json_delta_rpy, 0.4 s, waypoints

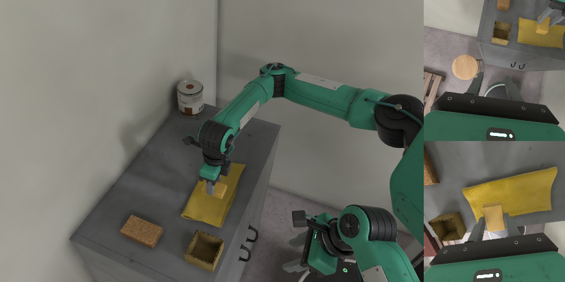R 520 -401 1005, 1 0 -100, -69 -72 -1, 44. L 459 -86 1117, 32 -31 -90, -69 -72 0, 50. Camera 740 138 1794, -25 -65 -72, -93 36 1

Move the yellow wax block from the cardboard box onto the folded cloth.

{"right": {"position": {"x": -27.5, "y": -49.3, "z": -40.0}, "rotation": {"roll": -0.1, "pitch": 0.1, "yaw": -1.0}, "grip": 0.31}, "left": {"position": {"x": -0.6, "y": -0.1, "z": 0.3}, "rotation": {"roll": -0.3, "pitch": -0.2, "yaw": -0.3}}}
